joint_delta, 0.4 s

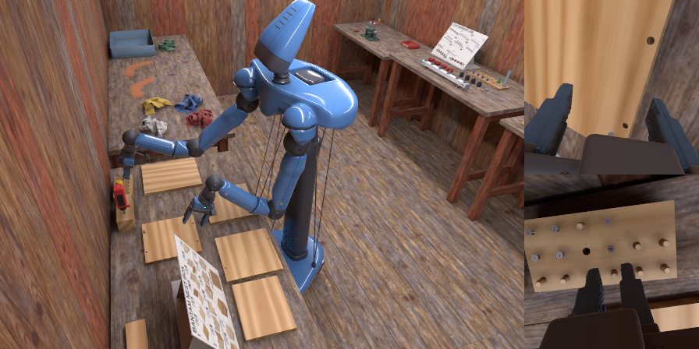R joints 20 42 71 2 -98 -7, 680 -422 89, 25 -5 -97, -21 -98 0, 20. L joints -23 7 123 -5 -102 -81, 504 60 81, 46 -10 -88, -86 18 -47, 75. Torso joints 556. Base. Camera 887 1315 1300, -41 -69 -60, -87 50 2

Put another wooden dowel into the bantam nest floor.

R499496484499521500500 L500500499500500500500 B500500500
